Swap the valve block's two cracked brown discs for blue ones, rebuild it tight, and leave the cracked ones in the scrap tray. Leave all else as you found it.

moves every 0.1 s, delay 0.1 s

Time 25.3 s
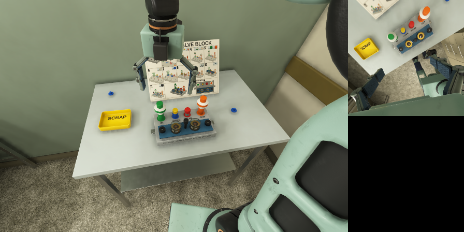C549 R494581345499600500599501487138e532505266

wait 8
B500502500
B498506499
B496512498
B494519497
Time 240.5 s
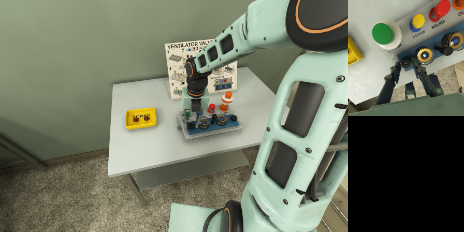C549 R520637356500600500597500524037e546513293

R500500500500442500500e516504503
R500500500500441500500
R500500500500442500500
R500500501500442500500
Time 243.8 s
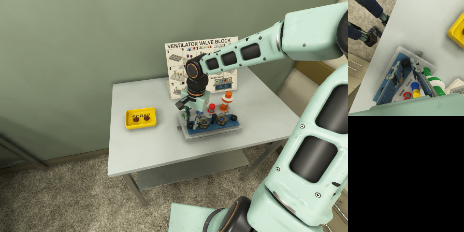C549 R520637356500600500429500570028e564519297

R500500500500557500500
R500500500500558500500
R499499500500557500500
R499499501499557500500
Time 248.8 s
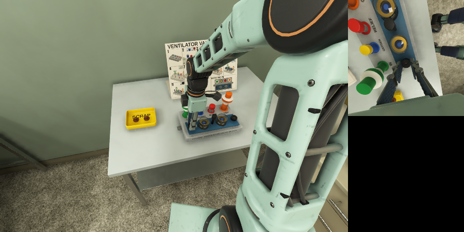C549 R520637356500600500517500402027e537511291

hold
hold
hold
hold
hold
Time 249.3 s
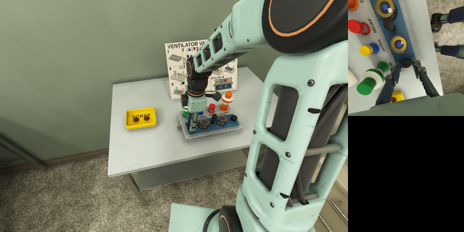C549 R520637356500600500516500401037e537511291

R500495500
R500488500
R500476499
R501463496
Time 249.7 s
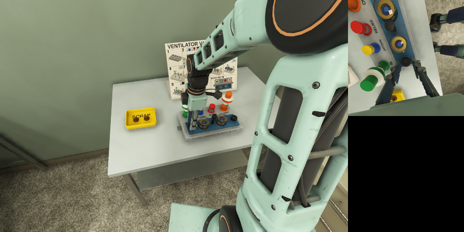C549 R520632356500600500516500401037e537510287

R502454491500500500533
R503454486
R502461486
R502470489
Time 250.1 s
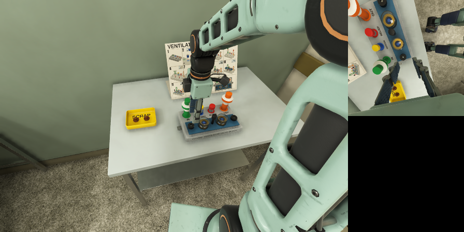C549 R521613351500600501516501401059e537506273

R501480493
R501490496
R501496498
R500499500
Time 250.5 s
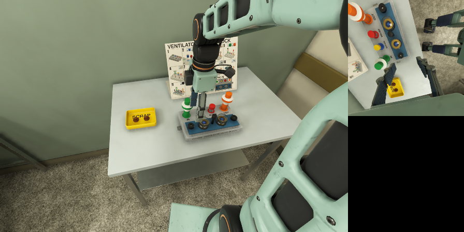C549 R521607349500600501516501401070e537505269

hold
hold
hold
hold
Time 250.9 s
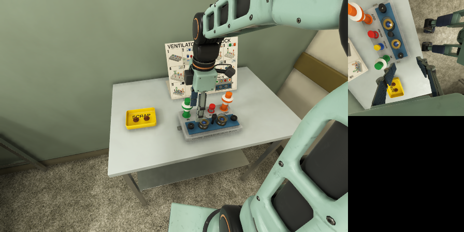C549 R521607349500600500516500401070e537505269

hold
hold
hold
hold
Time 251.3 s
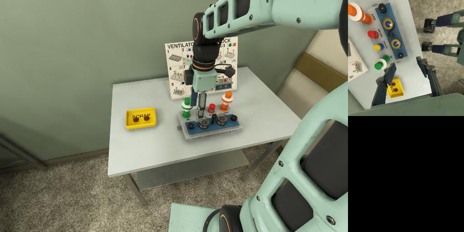C549 R521607349500600500516500401070e537505269

hold
hold
hold
hold
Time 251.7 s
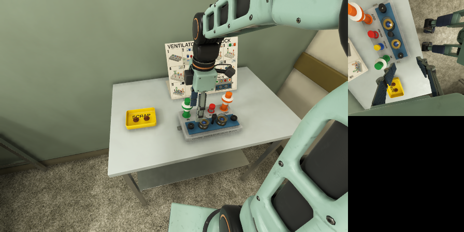C549 R521607349500600500516500401070e537505269

done
